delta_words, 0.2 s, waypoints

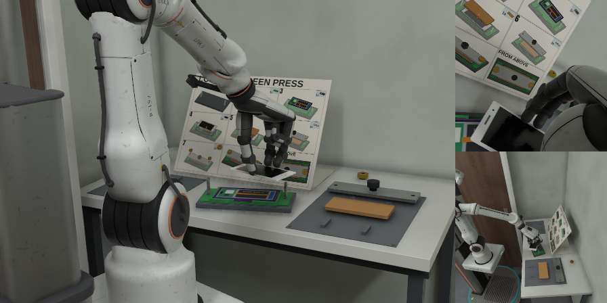R 68 408 1324, 2 100 1, 71 -2 70, 47, tips 20 34 176, 34 100 178, 9 104 178, -14 60 80, -31 59 72. Base. Camera 519, -1 27 96, 100 3 0

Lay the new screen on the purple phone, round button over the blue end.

R left 9 down 3 away 7 ccw 9 tipleft 1 close 15t502513497i499492498m500494498r500500500l501500501
